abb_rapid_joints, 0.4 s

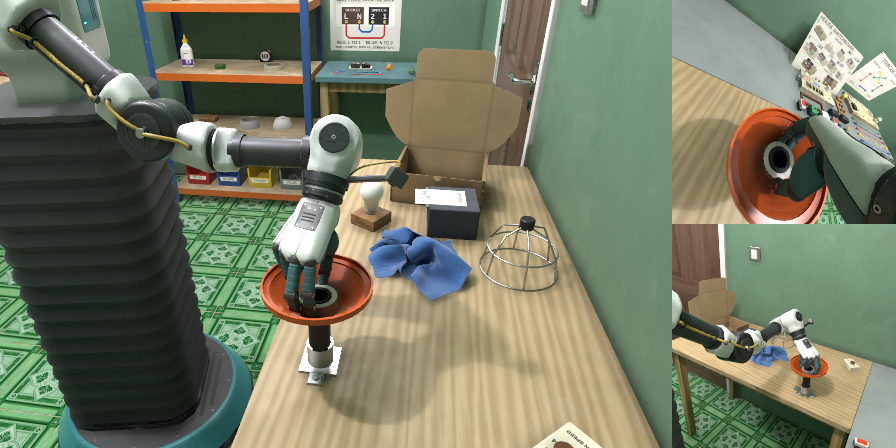R joints 42 16 47 -24 -101 105, 493 -487 133, 0 0 -100, -49 -87 0, 47, tips 9 15 124, 25 78 125, 6 77 125, -10 43 56, -22 42 51. Torso joints 448. Base. Camera 496 -1055 574, 4 87 -49, 100 -6 -1
MoveAbsJ [41.8,16.0,47.0,-24.0,-101.0,105.3], vmax, fine, tool0;
g_MoveTo 47.2;
Set_thumb [8.7,15.5,123.6];
Set_index [24.8,78.3,125.1];
Set_middle [6.4,77.1,125.3];
Set_ring [-10.0,43.4,55.8];
Set_little [-21.7,41.6,51.3];
Set_torso [448.3];
Set_base [0.0,0.0,0.0];

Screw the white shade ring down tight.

MoveAbsJ [44.9,15.9,41.9,-23.7,-101.4,109.4], vmax, fine, tool0;
g_MoveTo 31.1;
Set_thumb [16.8,25.2,123.0];
Set_index [22.5,72.8,124.6];
Set_middle [5.7,72.0,124.5];
Set_ring [-10.1,43.7,55.5];
Set_little [-21.3,41.6,51.3];
Set_base [-0.1,-0.1,0.0];
